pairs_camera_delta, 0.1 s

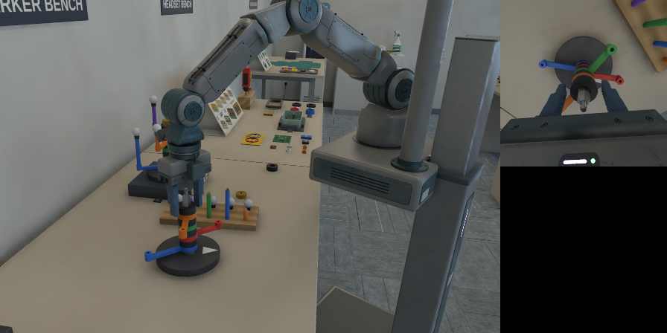R -142 87 909, -3 93 38, 67 -26 69, 56. Base. Camera 563, 3 -93 -37

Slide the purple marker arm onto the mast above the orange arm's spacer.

position x=+0 y=-7 z=-3 | base forward=+0 left=+0 turn_left=+0.0
